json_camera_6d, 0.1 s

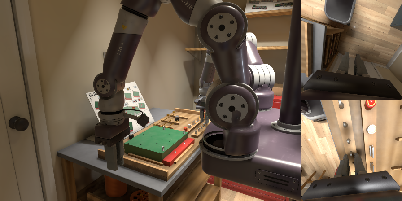R 311 118 1270, 2 97 24, -84 -11 53, 20. L -98 174 614, 3 97 24, -44 23 -87, 20. Base. Camera 494, -3 -97 -24
{"right": {"position": [0.311, 0.118, 1.270], "rotation": [-0.540, 0.218, -0.813, -0.841, -0.111, 0.529], "gripper": 0.020}, "left": {"position": [-0.098, 0.174, 0.614], "rotation": [0.897, 0.079, -0.435, -0.441, 0.227, -0.868], "gripper": 0.020}, "base": [0.000, 0.000, 0.000]}

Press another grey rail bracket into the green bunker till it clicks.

{"right": {"position": [0.312, 0.128, 1.273], "rotation": [-0.540, 0.220, -0.812, -0.841, -0.112, 0.529], "gripper": 0.020}, "left": {"position": [-0.098, 0.174, 0.614], "rotation": [0.897, 0.079, -0.435, -0.441, 0.227, -0.868], "gripper": 0.020}, "base": [0.000, 0.000, 0.000]}
